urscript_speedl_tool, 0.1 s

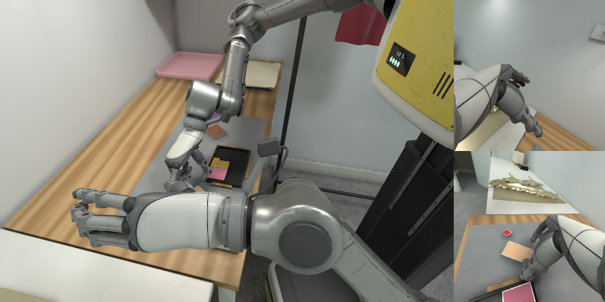R -89 507 440, 23 94 -26, -75 0 -66, 27, tips 15 21 122, 17 81 123, 7 47 80, -11 44 71. L -137 277 233, -66 39 64, 75 34 57, 104, tips 9 10 133, 25 -112 135, 7 -113 135, -11 -113 131. Base. Camera 555, -1 66 75, 100 1 0

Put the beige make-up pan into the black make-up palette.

speedl(in_tool([0.028, -0.002, 0.043, 0.00, 0.00, 0.00]), a=5) # right
rq_move(188) # right
set_thumb([0.000, 0.000, 0.000]) # right
set_index([0.000, 0.000, 0.000]) # right
set_middle([0.000, 0.000, 0.000]) # right
set_ring([0.000, 0.000, 0.000]) # right
speedl(in_tool([0.000, 0.000, 0.000, 0.00, 0.00, 0.00]), a=5) # left
rq_move(0) # left
set_thumb([0.000, 0.000, 0.000]) # left
set_index([0.000, 0.000, 0.000]) # left
set_middle([0.000, 0.000, 0.000]) # left
set_ring([0.000, 0.000, 0.000]) # left
set_base([0.000, 0.000, 0.00])
